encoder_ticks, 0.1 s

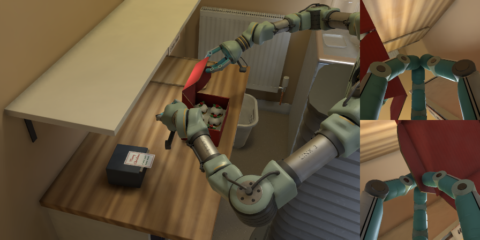R joints 64 49 -78 104 73 -28 -16, 603 -110 184, 56 68 -47, -13 63 76, 7, tips 0 -10 147, 11 6 147, -11 7 147. L joints 45 54 -52 103 83 -41 -86, 602 204 174, 63 -59 -51, 69 73 0, 2, tips 0 9 145, 5 -5 146, -8 -7 145. Torso joints 469. Base. Camera 151 979 886, 36 -68 -64, -88 -47 1
2774,2609,1164,3228,2876,1726,1864,7,0,-10,147,11,6,147,-11,7,147,2563,2666,1460,3225,2987,1578,1069,2,0,9,145,5,-5,146,-8,-7,145,469,0,0,2048

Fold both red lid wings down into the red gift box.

2775,2609,1164,3229,2876,1725,1865,1,0,-6,147,8,5,147,-7,3,147,2563,2666,1460,3225,2987,1578,1069,0,0,5,144,0,-3,143,-3,-5,143,469,0,0,2048
